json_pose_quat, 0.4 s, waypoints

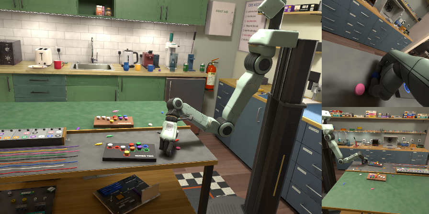R 535 237 -3, 0 0 -100, 24 97 0, 10, tips 22 35 128, 24 75 130, 8 52 89, -13 48 79. Base. Camera 613 1391 630, -1 -95 -31, -100 -1 7
{"arm": {"position": [0.535, 0.237, -0.003], "rotation": [0.000, 0.121, 0.993, 0.000], "gripper": 0.010, "thumb": [0.022, 0.035, 0.128], "index": [0.024, 0.075, 0.130], "middle": [0.008, 0.052, 0.089], "ring": [-0.013, 0.048, 0.079]}, "base": [0.000, 0.000, 0.000]}

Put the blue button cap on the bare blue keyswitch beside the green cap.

{"arm": {"rotation": [0.000, 0.121, 0.993, -0.002], "gripper": 0.000, "thumb": [0.022, 0.039, 0.127], "index": [0.024, 0.071, 0.129], "middle": [0.008, 0.052, 0.081], "ring": [-0.013, 0.048, 0.073]}}
